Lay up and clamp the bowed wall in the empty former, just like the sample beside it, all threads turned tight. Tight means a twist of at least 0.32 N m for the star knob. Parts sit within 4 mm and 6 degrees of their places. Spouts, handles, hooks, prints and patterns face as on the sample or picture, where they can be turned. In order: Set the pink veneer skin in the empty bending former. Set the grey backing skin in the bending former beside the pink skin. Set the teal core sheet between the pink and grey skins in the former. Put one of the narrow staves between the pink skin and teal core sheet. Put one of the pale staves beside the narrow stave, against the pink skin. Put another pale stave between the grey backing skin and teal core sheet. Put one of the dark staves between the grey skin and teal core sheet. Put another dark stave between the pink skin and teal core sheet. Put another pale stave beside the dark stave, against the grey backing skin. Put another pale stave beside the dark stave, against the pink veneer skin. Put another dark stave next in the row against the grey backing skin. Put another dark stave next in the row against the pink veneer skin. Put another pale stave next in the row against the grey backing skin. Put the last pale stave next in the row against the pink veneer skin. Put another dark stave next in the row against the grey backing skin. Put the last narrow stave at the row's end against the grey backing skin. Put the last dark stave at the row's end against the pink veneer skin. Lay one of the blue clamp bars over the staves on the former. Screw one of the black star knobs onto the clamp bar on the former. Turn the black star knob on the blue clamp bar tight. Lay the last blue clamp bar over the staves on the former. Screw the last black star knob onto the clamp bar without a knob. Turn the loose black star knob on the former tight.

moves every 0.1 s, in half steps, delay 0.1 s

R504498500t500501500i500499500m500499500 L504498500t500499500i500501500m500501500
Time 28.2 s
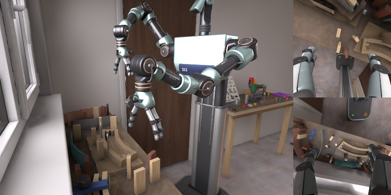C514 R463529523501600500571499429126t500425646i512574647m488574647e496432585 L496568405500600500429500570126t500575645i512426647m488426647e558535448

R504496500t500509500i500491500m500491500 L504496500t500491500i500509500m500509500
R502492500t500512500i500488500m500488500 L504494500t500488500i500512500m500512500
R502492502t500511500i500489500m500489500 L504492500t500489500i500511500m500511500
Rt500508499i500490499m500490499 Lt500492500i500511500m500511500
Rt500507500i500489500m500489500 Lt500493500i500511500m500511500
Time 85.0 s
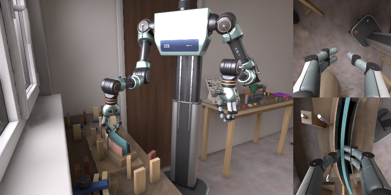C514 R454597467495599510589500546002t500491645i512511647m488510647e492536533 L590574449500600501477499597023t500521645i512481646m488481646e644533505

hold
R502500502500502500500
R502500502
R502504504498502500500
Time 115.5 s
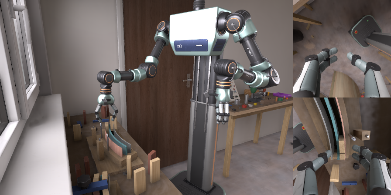C514 R443589490497600499403497477052t500465645i512534647m488534647e501528546 L582574443500600501509499600023t500521645i512481646m488481646e651533479

R502498576500508498500
R502514602500510498500
R503524624500512498500
R504526630500514496500
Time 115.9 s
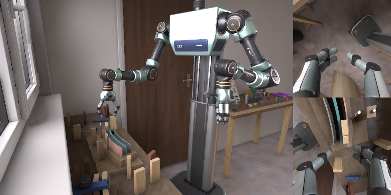C514 R443590507498600500401498483053t500464645i512535647m488535647e503534558 L582574443500600501509499600023t500521645i512481646m488481646e651533479

R505526624502514496500
R503522612502512498500
R501514578500508498500
R501510552
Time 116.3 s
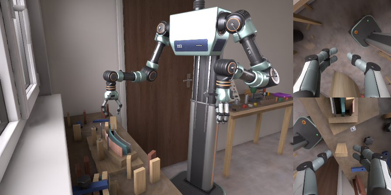C514 R443595531499600500400499492053t500464645i512535647m488535647e503538580 L582574444500600501509499600023t500521645i512481646m488481646e651533479

R501504524500502500500
R502500508
hold
hold
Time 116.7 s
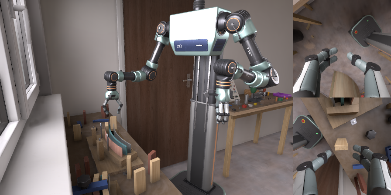C514 R443596535500600500400500494053t500464645i512535647m488535647e503538588 L582574443500600501509499600023t500521645i512481646m488481646e650533479

R502504500
R502514500
R502526500
R502534502t500503500i500497500m500497500
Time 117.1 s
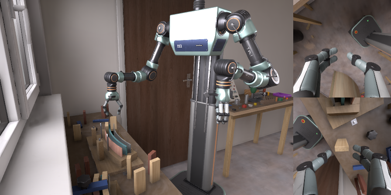C514 R443598535500600500400500494053t500464645i512535647m488535647e503538587 L582574443500600501509499600023t500521645i512481646m488481646e650533479

R502530502t500505499m500496499
R502520502t500502500m500498500
R502508500t500506499i500495499m500495499
Rt500499501i500499500m500501500
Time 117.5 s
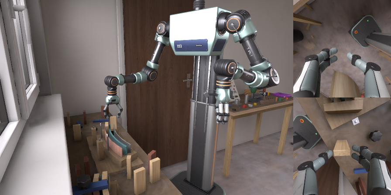C514 R443604535500600500400500494048t500467645i512532647m488532647e504538586 L582574443500600501509499600023t500521645i512481646m488481646e650533479

Rm500501500
Rt500503500i500497500m500496500
Rt500505500i500495500
hold
Rt500505500i500495500m500495500
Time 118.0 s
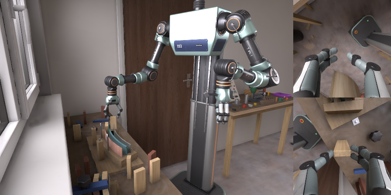C514 R444604535500600500400500494040t500471645i512528646m488528646e504538586 L582574443500600501509499600023t500521645i512481646m488481646e650533479

Rt500499500i500501500
Rt500504499i500497500m500498500
Rt500511497i500492498m500493498
Rt500517495i500488497m500490497
Rt500513496i500491497m500492497
Rt500513496i500490497m500490497
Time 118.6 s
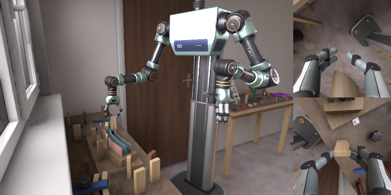C514 R444604535500600500400500494036t500473645i512526647m488526646e504538586 L582574443500600501509499600023t500521645i512481646m488481646e650533479

Rt500513496
Ri500489497
Rt500514496
R500496502m500489498
R500484500500504500500i500488497
R502466494500508500500t500515495m500488497
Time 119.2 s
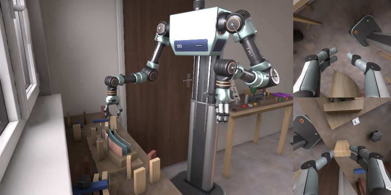C514 R444604535500600500400500494035t500474645i512526646m488526646e504538586 L582574443500600501509499600023t500521645i512481646m488481646e650533479

R503448480500524500500
R504436464500542500500t500516495
R507428448500560500500i500487497
R510422436500572500500m500487497
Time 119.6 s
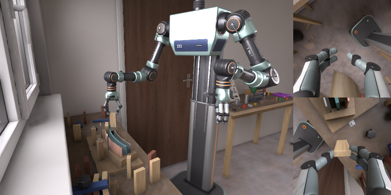C514 R444594531500600500401500510035t500474645i512526646m488526646e503538583 L582574444500600501509499600023t500521645i512481646m488481646e650533479

R508418428498580500500t500517494i500486496m500486496
R508422428500582500500
R508432426500590500500
R510448426500590500500
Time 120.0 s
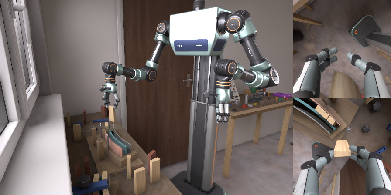C514 R445579517500600500420500560035t500474645i512526646m488526646e502537570 L582574443500600501509499600023t500521645i512481646m488481646e650533479

R510468428500584500500
R508484434500576500500
R507502454500556500500
R504512474498534502500
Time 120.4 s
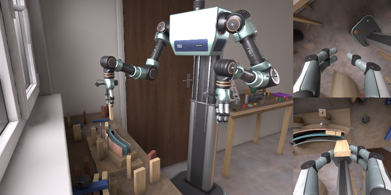C514 R447571502500600501467500594035t500474645i512526646m488526646e503533555 L582574443500600501509499600023t500521645i512481646m488481646e650533479

R503510490498516502500
hold
hold
hold
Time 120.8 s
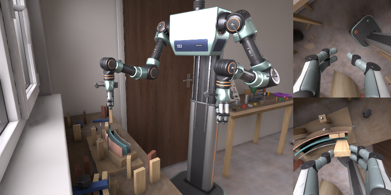C514 R447573498500600500483500599035t500474645i512526646m488526646e504532552 L582574443500600501509499600023t500521645i512481646m488481646e651533479

R500500502
R500502498502498498500
R502502496504496496500
R502504496
